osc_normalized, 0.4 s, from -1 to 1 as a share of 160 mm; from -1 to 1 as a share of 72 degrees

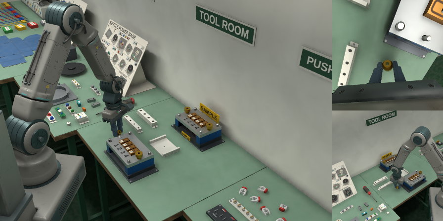R 422 -172 35, -3 -6 -100, -94 33 1, 25. Base. Camera -789 -606 943, 83 15 -53, 18 -98 0

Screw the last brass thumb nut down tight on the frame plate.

[0.057, -0.028, 0.024, 0.289, -0.053, 0.193, 0.99, 0.000, 0.000, 0.000]
